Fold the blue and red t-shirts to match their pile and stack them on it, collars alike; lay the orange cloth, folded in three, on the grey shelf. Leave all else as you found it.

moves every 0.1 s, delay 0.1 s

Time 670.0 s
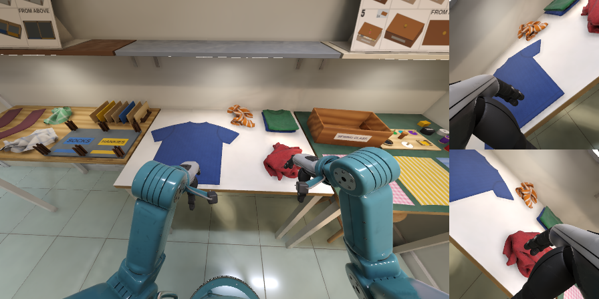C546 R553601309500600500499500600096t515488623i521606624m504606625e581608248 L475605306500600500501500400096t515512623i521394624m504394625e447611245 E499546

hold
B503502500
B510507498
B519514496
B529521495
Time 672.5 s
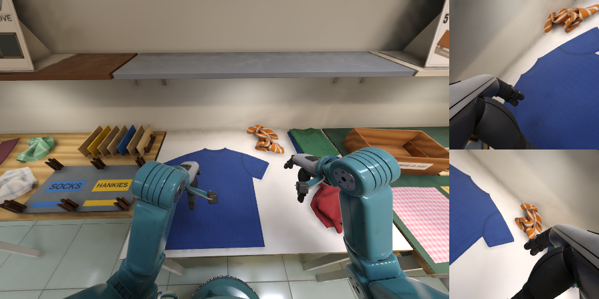C546 R553601310500600500498500600096t515489623i521605624m504606625e581608248 L475605306500600500499500400096t515512623i521395624m504394625e447611245 E499546

R499501507500495500500t500511501i500489501m500488500 L502500499500511500500t500489501i500511501m500512500e480499508
R499502509500494500500t500513500i500488500m500488500 L502501499500514500500t500489500i500512500m500512500e477499509
R499502511500492500500t500512500i500489500m500488500 L504501499500516500500t500489500i500511500m500512500e476498508
R498502512500492500500t500512500i500489500m500488500 L506501498500516500500t500488500i500511500m500512500e476496508
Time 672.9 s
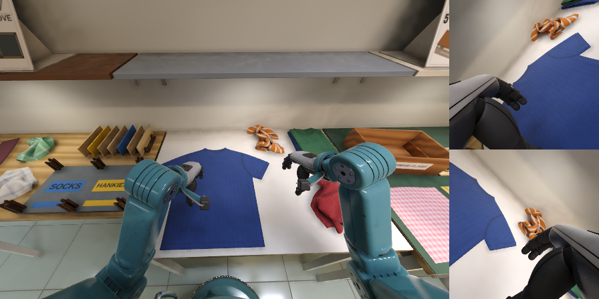C546 R553601313500600500489500599072t515503624i521590625m504591625e583607250 L477605306499600500479500402074t515498624i521409625m504409625e438611248 E499546

R498503513500492500500t500514500i500488500m500488500 L507502497500516499500t500487500i500512500m500512500e477496508
R498505513500491501500t500506500i500489500m500489500 L508503496500516499500t500488500i500511500m500512500e478496508
R497506513500491501500t500504500i500495500m500495500 L510503496500516500500t500489500i500510500m500511500e479494509
R497506514501491500500t500503500i500496500m500496500 L511503496500516500500t500497500i500502500m500501500e480492510
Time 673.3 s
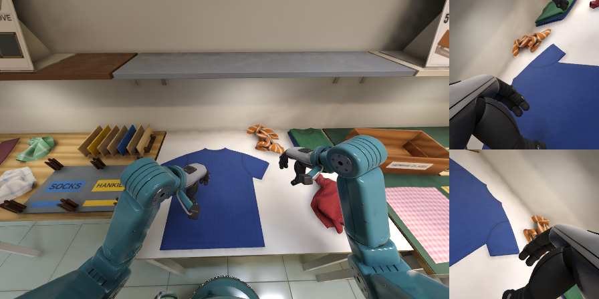C546 R552603319500600499476501597049t515514624i521578626m504578625e583605252 L480606304500600501456500410046t515484624i521423626m504424625e428609252 E499546

R497506515501490500500 L512504495499516500500t501487498i500508499m500504499e483492509
R497507516500490500500t500499500m500499500 L513505495499516499500t500499500i500502500m500502500e489495506
R497507516500490500500t500505499i500496499m500497499 L515505495500516499500t500496499i500505499
R496508516500490500500t500501500i500500499m500499500 L515505494500516500500t500488498i500510498m500507499
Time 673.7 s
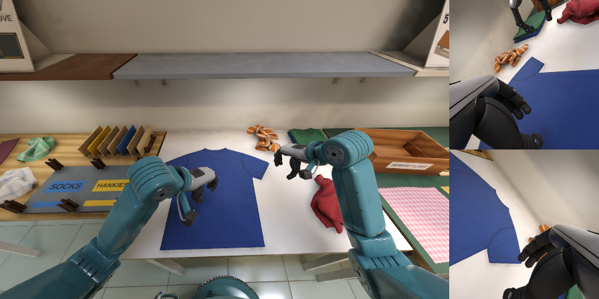C546 R551606326500600500462500592045t515516624i521575625m504576625e584604255 L486608302500600500436500423036t516478624i521428625m504427625e423606255 E499546

R496508517500489500500t500504500i500498500m500499500 L516505493500516500500t499501500i500499500m500501500
R496509518501489500500t500499500i500502500m500501500 L517505493500516499500m500499500
R497509518501489501500 L518506492500516499500
R496510518500489501500t500499500 L518507491500516500500t500504501
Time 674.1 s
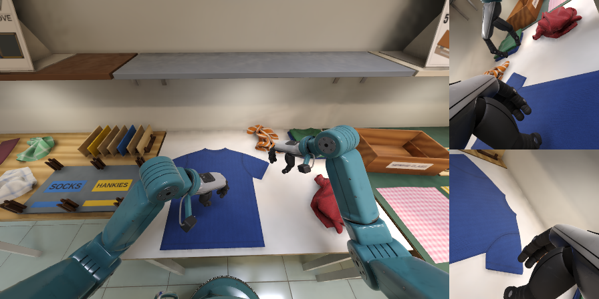C546 R549610333500600500447500585043t515518624i521575625m504576625e585602259 L493610299500600500420500441035t515478624i521428625m504428625e424606257 E499546

R496511519500489500500 L520509491500516500500
R495512520501488500500 L522510489500516500500
R495515520501488500500 L525513486500516500500
R495517520500488500500 L528516484500515499500e504497507
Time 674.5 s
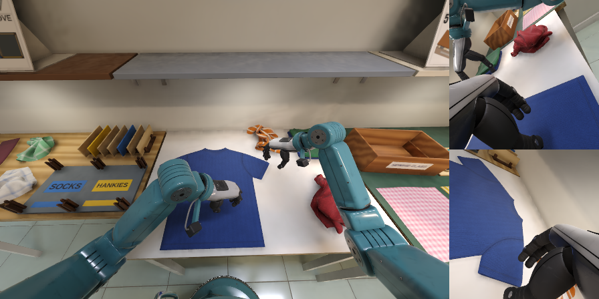C546 R547616342500600500433500574044t515517624i521576625m504576625e584598265 L503615294499600500408500462037t515479624i521427625m504427625e427606258 E499546

R495519521500487500500 L530519483499515499500e505497508
R494519522501487500500 L530521482499515500500
R494519521501488500500 L532521480500515500500
R495519519501489500500 L531520481500514499500
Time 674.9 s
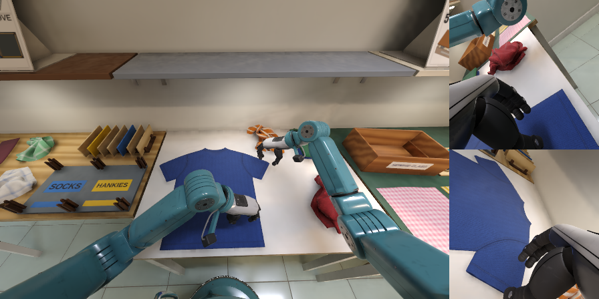C546 R545624351500600500420500560044t515517624i521576625m504576625e580594272 L516624285499600500401499483037t515479624i521427625m504427625e432605260 E499546

R496515516500491500500 L524516485500510499500
R497510511500494500500 L517510490500507500500
R499505505501497500500 L509505494500504500500
hold
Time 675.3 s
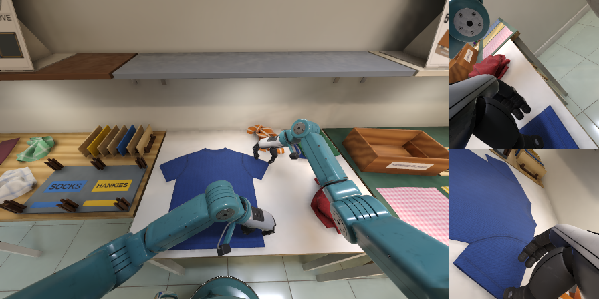C546 R544629356500600500414500552044t515517624i521576625m504576625e577591277 L524629281499600500400499495037t515479624i521427625m504427625e437606260 E499546

hold
hold
R499503501 L500502500
R499505501 L500505499
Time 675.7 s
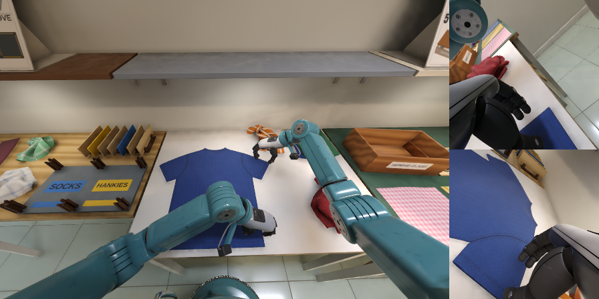C546 R543629356500600500414500552044t515517624i521576625m504576625e577591277 L524629281500600500400500495037t515479624i521427625m504427625e437606260 E499546

R498508501 L499509498
R498510501 L499511498
R498511501 L499511498
R498511501 L500510498
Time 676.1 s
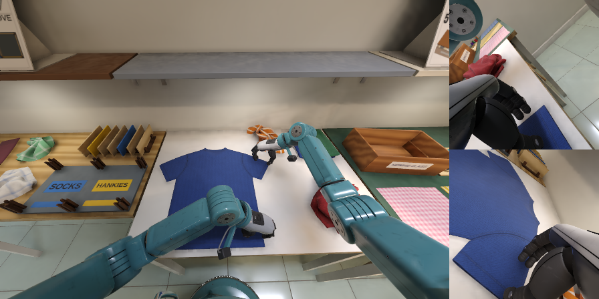C546 R543633357500600500414500552044t515517624i521576625m504576625e576591277 L524633280500600500400500495037t515479624i521427625m504427625e436607258 E499546

R498509501 L500509498
R499506501 L500506498
L500503499
R500501500
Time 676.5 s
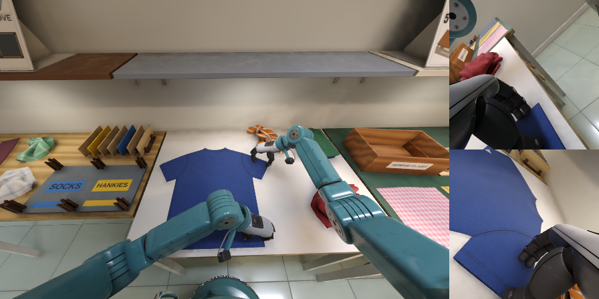C546 R542636357500600500414500552044t515517624i521576625m504576625e575591277 L524636279500600500400500495037t515479624i521427625m504427625e435607257 E499546

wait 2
R500503500 L500502500
R500504500 L500504500
R500504500i500500501 Lt501500500
Rm500500501
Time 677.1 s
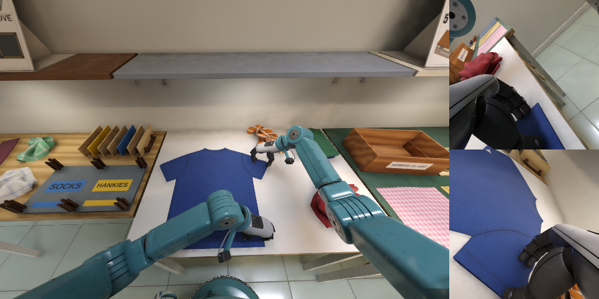C546 R542636357500600500414500552044t515517624i521576625m504576625e575591278 L524636279500600500400500495038t515479624i521427625m504427625e436607257 E499546

hold
Ri500501500
R500505500499500500500t499501500
R500505500497500497500m500501500 L500504500500500504500
R499505500496500494500i500502500 L501505501499500507500
L500505501499500506500m500499501
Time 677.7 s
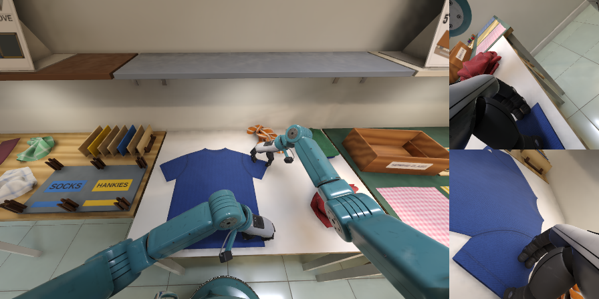C546 R542636357504600498415504552043t515517624i521575625m504575625e574590279 L524636279496600500400496495037t515480624i521428625m504428625e438607258 E499546

R501506500498500498500m500502501 Li500499501
Rt501500500
R501506499i500503501m500503501
hold
Li500498501
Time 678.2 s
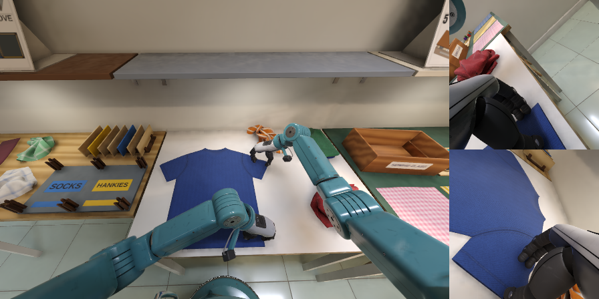C546 R542636357505600497415505552043t515518624i521575625m504576625e574590280 L524636279494600500400494495037t515479624i521428625m504428625e438607259 E499546

Rt500503500i500499500m500499501 Lt500497500i500502501m500502501
R500506500t500505500i500495500m500496500 L497506500t500495500i500505500m500505500
R499506501m500496500 L496506500i500506500
R498506501t500504500i500495500m500495500 L494506500t500495500i500507500m500506500
R499506500t500504500i500495500m500496500 L494506500t500496500i500506500m500505500
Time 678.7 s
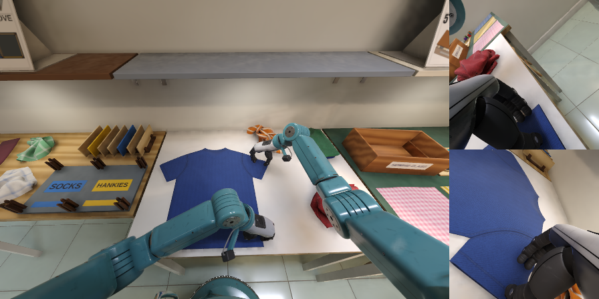C546 R541636358505600497415505552034t515522624i521571625m504571625e573589280 L524636279494600500400494495027t516475624i521433626m504433625e438607259 E499546

R499506500i500495500m500496500 L495506501t499496500i500506500m500505500
R499506500t500504500m500496500 L495506501t499496500i500507500m500505500
R499506500t500504500i500496500m500496501 L495506500t500495500i500506500m500505500
R499506501t500504500i500496500m500496501 L494506500i500506500m500505500
